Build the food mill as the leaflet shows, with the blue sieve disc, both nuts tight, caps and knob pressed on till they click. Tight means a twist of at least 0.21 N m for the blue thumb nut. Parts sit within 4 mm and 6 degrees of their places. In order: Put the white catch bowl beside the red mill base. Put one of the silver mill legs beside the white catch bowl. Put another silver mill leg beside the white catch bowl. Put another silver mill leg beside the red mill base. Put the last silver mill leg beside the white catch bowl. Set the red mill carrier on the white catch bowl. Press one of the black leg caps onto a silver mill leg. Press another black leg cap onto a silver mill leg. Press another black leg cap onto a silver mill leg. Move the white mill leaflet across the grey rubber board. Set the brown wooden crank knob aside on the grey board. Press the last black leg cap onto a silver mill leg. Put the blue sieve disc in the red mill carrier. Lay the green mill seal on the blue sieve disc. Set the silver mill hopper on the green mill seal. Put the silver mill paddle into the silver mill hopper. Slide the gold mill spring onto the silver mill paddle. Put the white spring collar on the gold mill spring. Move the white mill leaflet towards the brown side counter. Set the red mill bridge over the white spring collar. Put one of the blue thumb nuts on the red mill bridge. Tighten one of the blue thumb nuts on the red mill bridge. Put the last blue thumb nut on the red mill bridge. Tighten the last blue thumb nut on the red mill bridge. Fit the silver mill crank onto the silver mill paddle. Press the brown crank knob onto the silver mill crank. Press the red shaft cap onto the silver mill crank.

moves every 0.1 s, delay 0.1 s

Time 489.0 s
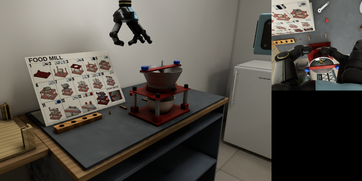C517 R489521509502600501584498554026t500474658i530623658m500523660r470625657e536380432

R493498519500512500500i500502498
R493497519500512500500
R493497518500511500500
R493496519501511501500
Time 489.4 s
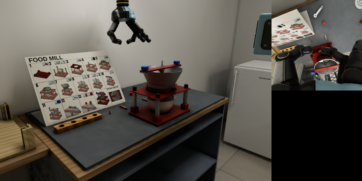C517 R485520517503600500592497538026t500474658i530623659m500523660r470625657e533385435

R493497519501512500500
R494497519500512500500
R495499514500509500500
R498500507
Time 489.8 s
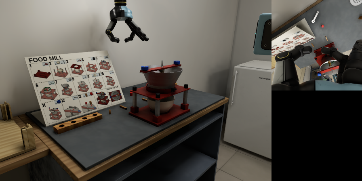C517 R483519525503600500597497522026t500474658i530623659m500523660r470625657e530390438

hold
hold
hold
R497499508500505500500
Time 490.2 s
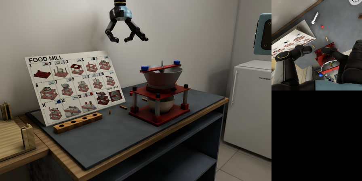C517 R482519525503600500598497522026t500474658i530623659m500523660r470625657e529390438

R494498516500511500500
R493499520500512500500
R493501519500512500500
R494503517500511500500
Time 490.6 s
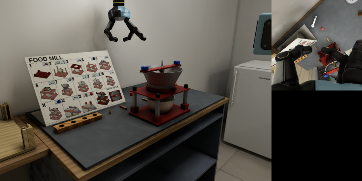C517 R480518533503600500600497505026t500474658i530623659m500523660r470625657e526396442

R493506517501511500500
R494509517501511500500
R494509517500510500500
R495510514500509501500
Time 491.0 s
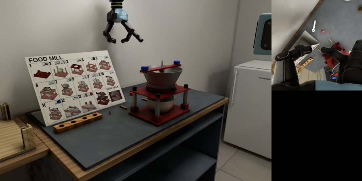C517 R477522540504600500599496489026t500474658i530623659m500523660r470625657e523404447

R496512512500507501500
R497512509500505500500
R498514507500504500500
R498515506501504501500
